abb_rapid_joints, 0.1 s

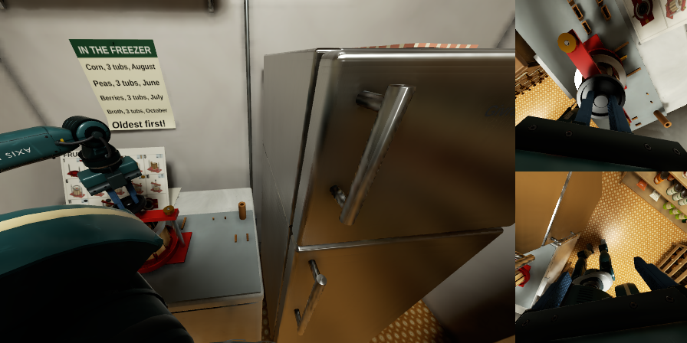R joints 150 45 -99 108 -38 108 -106, 280 -180 515, 0 1 -100, -9 -100 -1, 110. L joints 75 124 -76 116 -82 88 -103, 192 553 247, 1 1 -100, 100 -10 0, 25. Torso joints 490. Base. Head 34 34. Camera 101 46 588, 69 47 -55, 56 -83 0
T_ROB_R: MoveAbsJ [150.1,45.0,-98.9,108.4,-37.9,107.7,-106.0], vmax, fine, tool0;
T_ROB_R: g_MoveTo 110.0;
T_ROB_L: MoveAbsJ [75.1,124.4,-75.8,115.9,-82.0,87.7,-103.2], vmax, fine, tool0;
T_ROB_L: g_MoveTo 24.9;
Set_torso [490.2];
Set_base [0.0,0.0,0.0];
Set_head [34.1,33.6];

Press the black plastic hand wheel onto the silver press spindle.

T_ROB_R: MoveAbsJ [150.1,43.9,-98.9,107.4,-37.8,107.8,-106.0], vmax, fine, tool0;
T_ROB_L: MoveAbsJ [74.9,123.8,-78.9,115.5,-82.7,85.2,-103.6], vmax, fine, tool0;
T_ROB_L: g_MoveTo 0.0;
Set_torso [488.3];
Set_base [0.1,-0.1,0.0];
Set_head [34.0,33.6];
